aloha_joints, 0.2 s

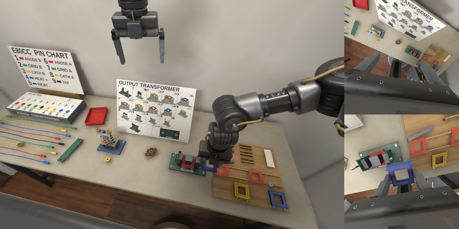R joints 94 8 -116 113 -65 -6 14, 414 -80 147, 0 0 -100, -2 -100 0, 59. L joints 138 16 -125 89 -73 46 169, 539 195 499, 0 0 -100, 24 -97 0, 110. Torso joints 838. Base. Camera 127 16 732, 65 13 -74, 20 -98 0
[2.411, 0.288, -2.187, 1.555, -1.273, 0.800, 2.947, 1.00, 1.637, 0.144, -2.028, 1.974, -1.133, -0.108, 0.241, 0.53, 0.838, 0.000, 0.000, 0.000]

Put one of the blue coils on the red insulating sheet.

[2.403, 0.294, -2.183, 1.567, -1.267, 0.788, 2.958, 1.00, 1.679, 0.080, -2.043, 1.912, -1.100, -0.048, -0.192, 0.43, 0.842, 0.000, 0.000, 0.000]
